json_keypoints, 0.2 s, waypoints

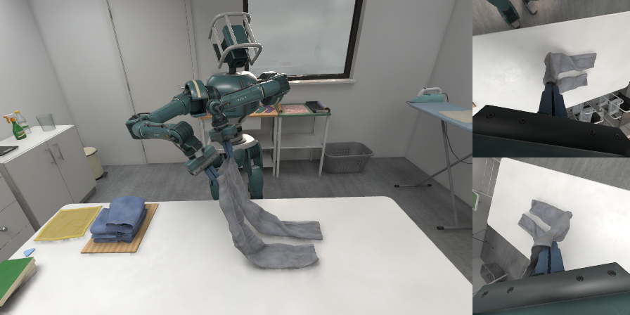R 530 -287 351, 27 43 -86, 27 -89 -36, 2. L 361 -169 353, 20 18 -96, 72 64 27, 2. Base. Camera 1194 -491 803, -82 34 -46, 41 91 -4
{"right": {"points": [497.8, -337.9, 454.4, 526.9, -276.8, 354.7, 532.9, -296.5, 346.8]}, "left": {"points": [337.6, -190.6, 468.2, 369.2, -161.9, 355.5, 353.5, -175.9, 349.7]}, "base": [0.0, 0.0, 0.000]}

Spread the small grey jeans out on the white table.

{"right": {"points": [497.6, -337.7, 453.5, 527.0, -277.1, 353.6, 532.8, -296.2, 346.0]}, "left": {"points": [337.9, -190.6, 467.3, 368.6, -162.5, 354.3, 354.2, -175.3, 349.0]}, "base": [0.0, 0.1, 0.000]}
